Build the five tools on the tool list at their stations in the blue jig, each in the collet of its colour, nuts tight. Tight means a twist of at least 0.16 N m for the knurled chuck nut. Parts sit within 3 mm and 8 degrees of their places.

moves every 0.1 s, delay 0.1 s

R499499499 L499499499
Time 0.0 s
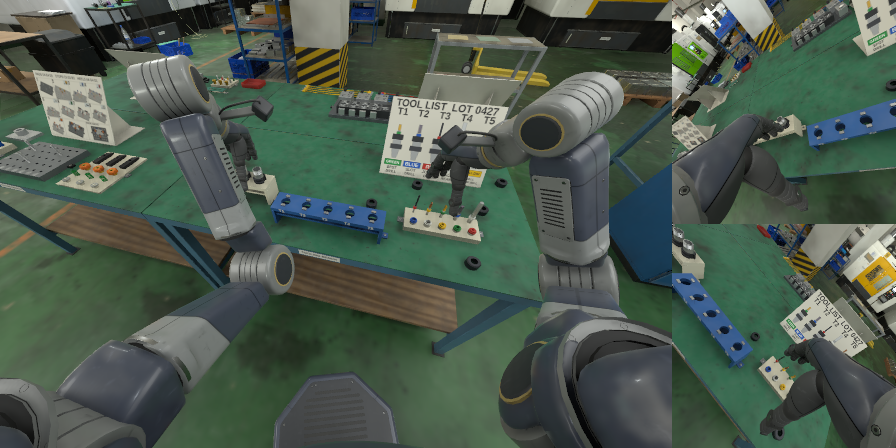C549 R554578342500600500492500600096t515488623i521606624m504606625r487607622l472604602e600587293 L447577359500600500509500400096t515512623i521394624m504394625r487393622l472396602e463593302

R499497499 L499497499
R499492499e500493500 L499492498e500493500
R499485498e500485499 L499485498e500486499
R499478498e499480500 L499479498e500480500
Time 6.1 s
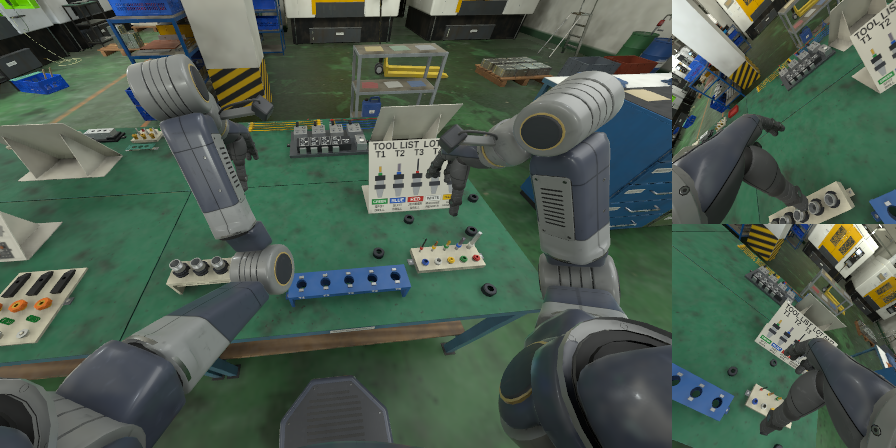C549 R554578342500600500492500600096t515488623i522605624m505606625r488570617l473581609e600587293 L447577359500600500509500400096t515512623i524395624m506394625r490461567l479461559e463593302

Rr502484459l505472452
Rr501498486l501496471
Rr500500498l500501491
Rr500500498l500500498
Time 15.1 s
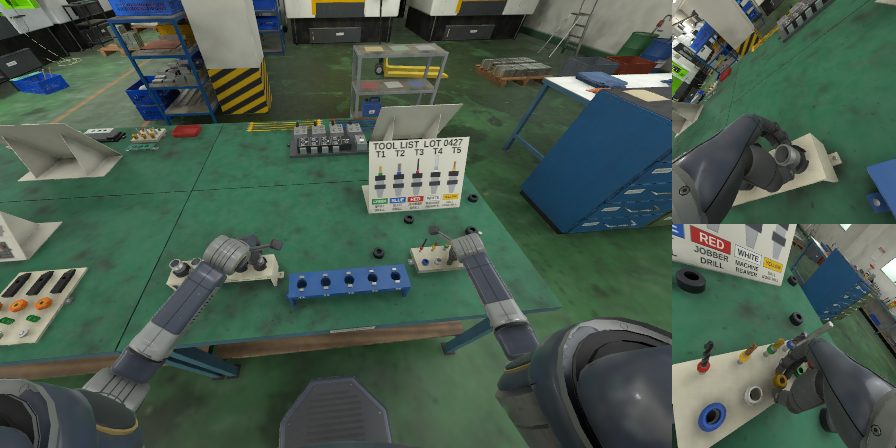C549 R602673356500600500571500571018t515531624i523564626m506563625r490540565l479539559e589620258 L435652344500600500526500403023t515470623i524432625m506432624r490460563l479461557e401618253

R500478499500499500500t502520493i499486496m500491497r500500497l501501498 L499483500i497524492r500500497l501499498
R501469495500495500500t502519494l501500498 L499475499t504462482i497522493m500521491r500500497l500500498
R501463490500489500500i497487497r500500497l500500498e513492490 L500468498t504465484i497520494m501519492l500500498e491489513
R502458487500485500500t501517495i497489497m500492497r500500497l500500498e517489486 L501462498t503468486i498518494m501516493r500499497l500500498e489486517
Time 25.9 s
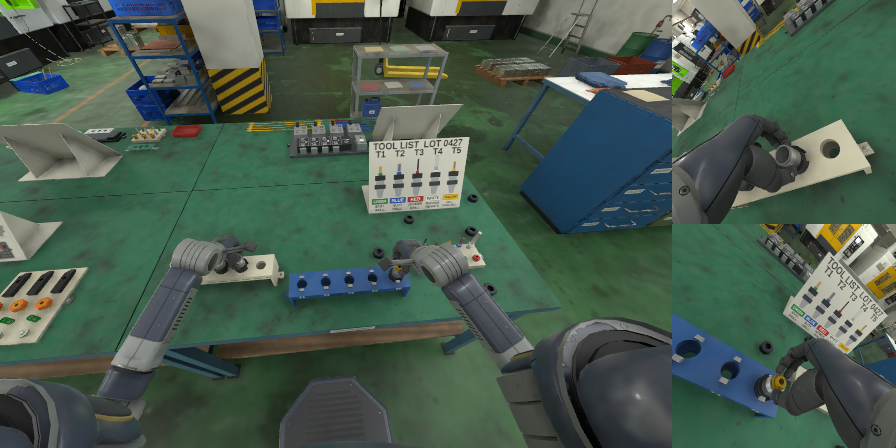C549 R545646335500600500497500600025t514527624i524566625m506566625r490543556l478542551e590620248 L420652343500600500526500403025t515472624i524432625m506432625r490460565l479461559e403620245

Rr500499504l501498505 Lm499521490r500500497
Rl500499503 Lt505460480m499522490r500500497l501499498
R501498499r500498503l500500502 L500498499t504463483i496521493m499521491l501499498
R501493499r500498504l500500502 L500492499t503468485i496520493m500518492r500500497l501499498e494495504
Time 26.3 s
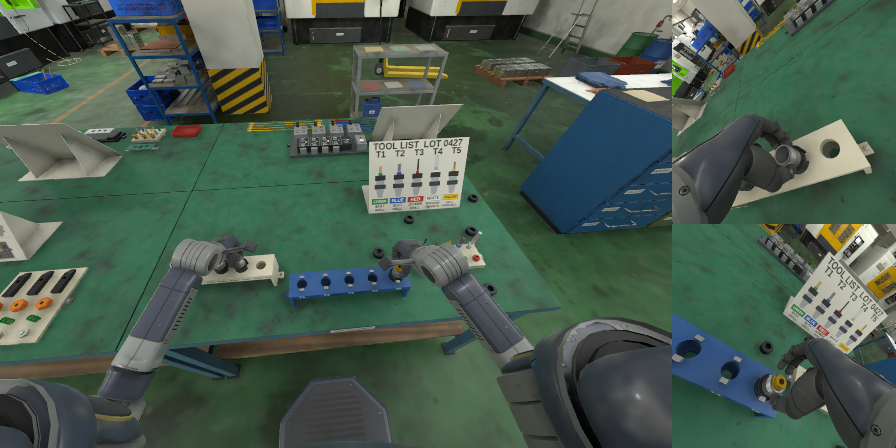C549 R545646335500600500497500600038t514520625i524573625m506573625r490541561l478540556e590620248 L420652343500600500526500403022t516470624i525433625m505434625r490460562l479460556e403620245

R503488500500501501500 L500484499t502472489i497517495m502514495l500500498e491493507
R515489505500506500500r500500502 L501475499t502477492i497514496m502511496r500499497l500500498e490492510
R529493512500512500500r500501501l501500501 L500469498t501479493l500500498
R539502517500517500500r500501501l501500501 L501462499t501482494i497512497m501510496l500499498
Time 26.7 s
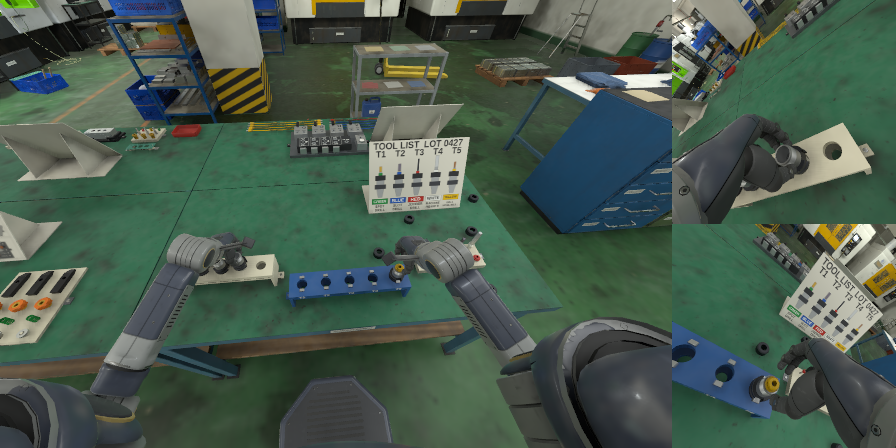C549 R548642336500600500501500600038t514520625i524573625m506573625r490539565l478540558e591619249 L420647343500600500525500403022t516471624i525433626m505434625r490460559l479460553e400618246

R544510519500520500500 L505460499500501500500t501483495i498511497m501509497r499499498
R545515519500521500500r500500501l500499501e499501505 L524467497500507500500t501483495e490487520
R544517519500520500500e500499508 L545476495500515500500m500508497r499499499l500499499e495490522
R544519519501520499500e499500510 L557484494500521500500r500498499e500493523
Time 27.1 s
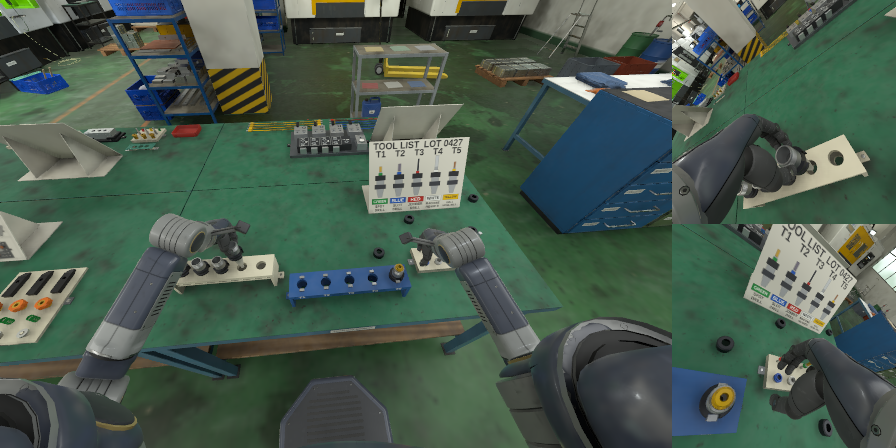C549 R567646344499600499530501595038t514520625i524573625m506573625r490540566l479540559e590620251 L424631343500600500521500402023t515472624i524433626m506434625r490459556l478459551e396613254

R542521518501521499500e498500512 L560489494500523500500t501481494m500509496e503494524
R536522516501521500500e498500514 L560492493500524500500t502480493i498512496e504493525
R529521513501520500500 L560494493500525500500t502479493m500510496e506492528
R519518508501515499500 L559495494500525500500t502478493e509492530
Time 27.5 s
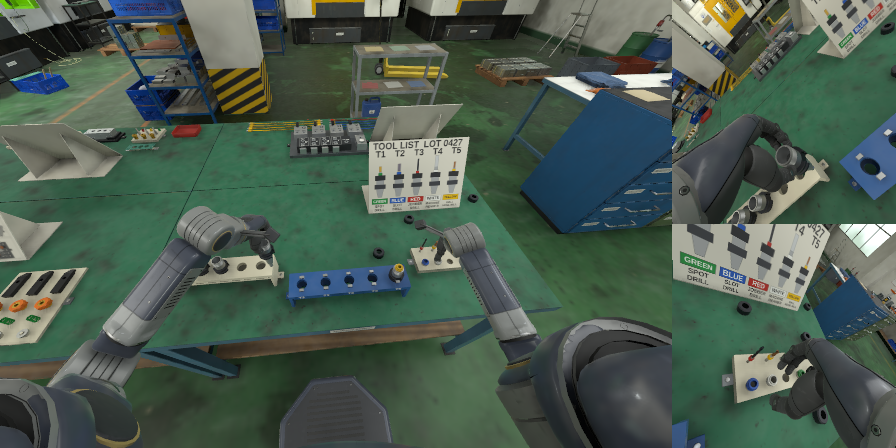C549 R585655353499600500558501581038t514520625i524573625m506573625r490540566l478539559e589620256 L450627340500600500487500401023t515472624i524433625m506434625r490457555l478458551e397610264

R510514504500510499500 L559496494500525499500t502476492i498513496m500511496e512491531
R504508500 L559496493500525499500m500511495e515490532
L559496493500525499500e519489534
R499500498 L559497493500525499500i497513496e523488534
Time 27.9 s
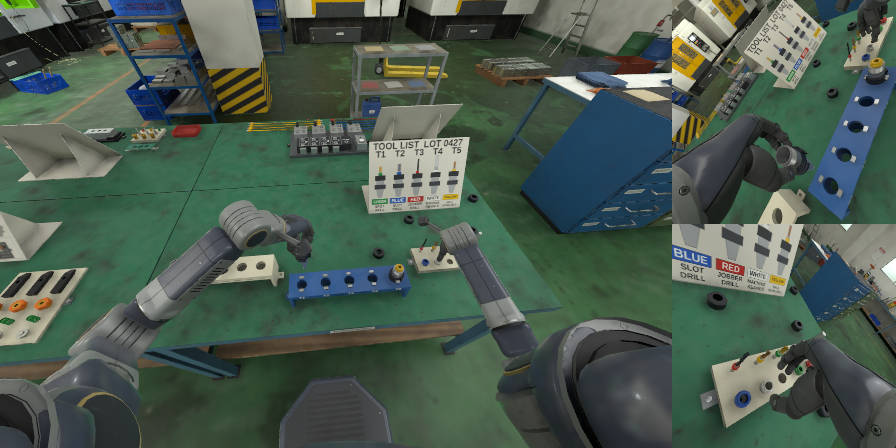C549 R591662355500600500571501570038t514520625i524573625m506573625r490540566l478539559e588620259 L477626337499600500450499414023t515472624i525434625m506435625r490457555l478458551e402606278

L559499494501525499500e527488532
L559500494501524499500e531488531
L558501494500524499500e534488528
L552503495500525499500e533488523
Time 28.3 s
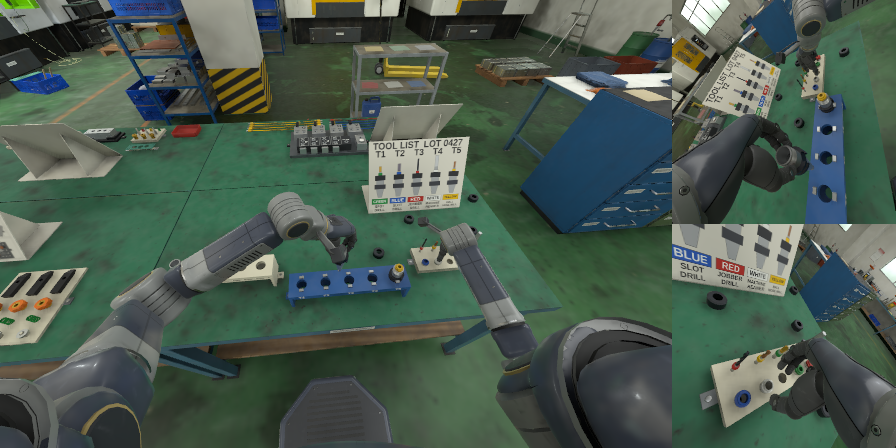C549 R590662355500600500571500571038t514520625i524573625m506573625r490540566l478539559e588620259 L504626335499600500421499439023t515472624i524434625m506435625r490457555l478458551e414600293

L544504496501524499500e530489518
L531506497501518499500e523494511
L518507498500511499500e515498505
L507504499500505499500e507500502
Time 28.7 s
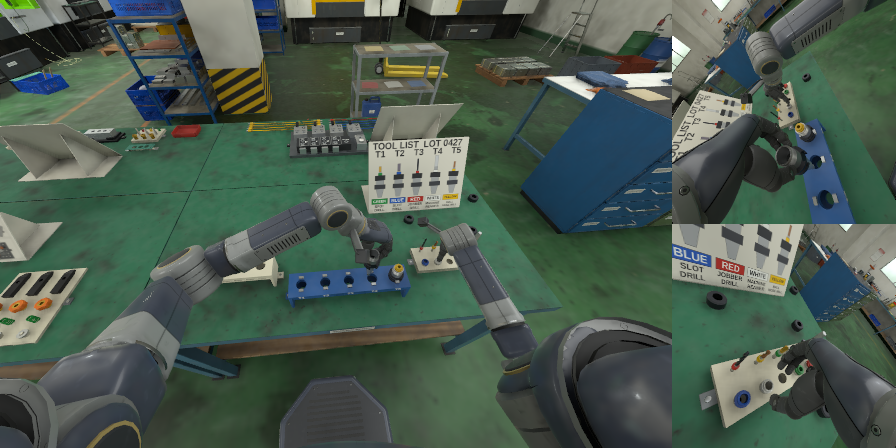C549 R590662355500600500571500571038t514520625i524573625m506573625r490540566l478539559e587620259 L524629333499600500405499470023t515472624i524434625m506435625r490457555l478458551e428596301

L500500499
L498498499
hold
hold
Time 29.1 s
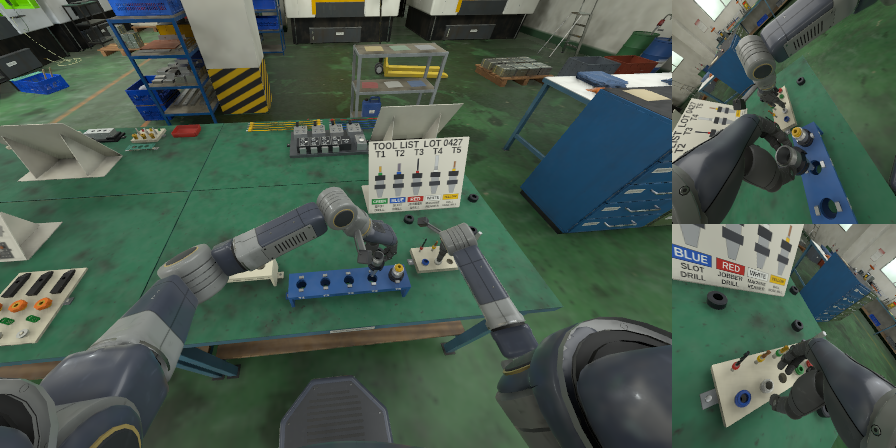C549 R590662355500600500571500571038t514520625i524573625m506573625r490540566l478539559e588620259 L526631333500600500403500474023t515472624i524434625m506435625r490457555l478458551e430596301

hold
hold
L498498498
hold
L498497499500501500500
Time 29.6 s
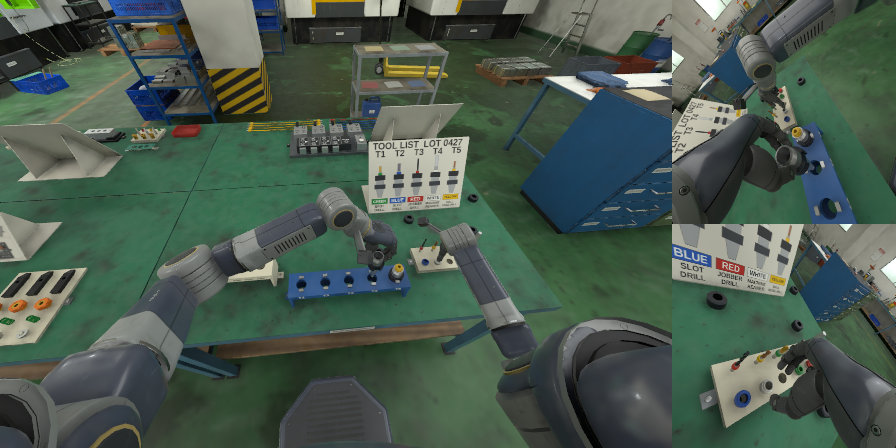C549 R590662355500600500571500571038t514520625i524573625m506573625r490540566l478539559e588620259 L526631333500600500403500474023t515472624i524434625m506435625r490457555l478458551e429596301

hold
hold
R499508499t501503500i500498500 L500507499
R499516499501500500500t501512498i499494499m500495499r500501498l501500499 L500518500
